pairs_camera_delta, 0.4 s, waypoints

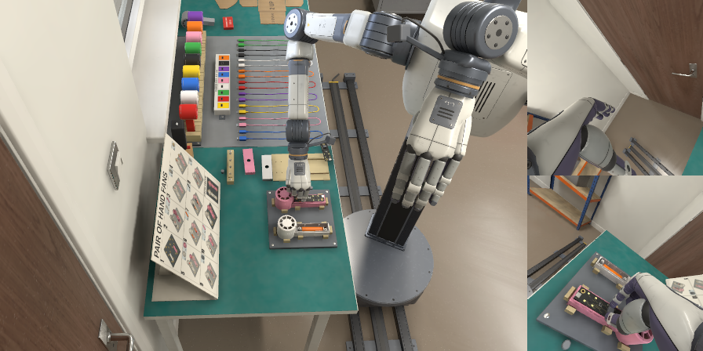R 127 65 1562, 2 63 77, 2 77 -63, 2, tips 16 36 125, 16 60 127, 7 45 62, -10 43 55, -22 42 51. L 228 -9 744, -2 60 80, 41 -72 55, 96, tips 15 12 123, 21 -106 124, 4 -106 125, -13 -107 122, -28 -104 102. Base. Camera 1342, 2 -60 -80

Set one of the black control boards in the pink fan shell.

R: position x=+0 y=-11 z=-15 rotation rx=-0.1 ry=+0.0 rz=+0.0 grip=+9 thumb thumb_x=-1 thumb_y=-7 thumb_z=-1 index index_x=+0 index_y=+5 index_z=-1 middle middle_x=+0 middle_y=-1 middle_z=+6 ring ring_x=+0 ring_y=-3 ring_z=+5 little little_x=+0 little_y=-1 little_z=+4 | L: position x=+0 y=+0 z=+0 | base forward=+0 left=+0 turn_left=+0.0
